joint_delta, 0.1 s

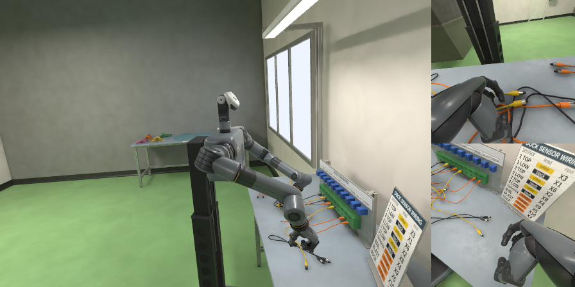R joints 15 106 -40 106 123 -47 -16, 425 -450 194, -38 17 -91, 89 34 -30, 12, tips 18 26 107, 26 66 109, 6 44 75, -13 40 67. L joints 25 51 -52 103 75 -102 -86, 368 267 40, -7 45 -89, 81 54 21, 12, tips 17 -27 108, 26 -66 108, 6 -44 75, -13 -40 66. Torso joints 810. Base. Camera 409 -1435 849, -27 94 -22, 96 26 -9

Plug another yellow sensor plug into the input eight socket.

R500501500500500501499501t500500500i500500500m500500499r500500501 L493507483533483496489501t500500500i500500500m500500500r500500500 B500500500
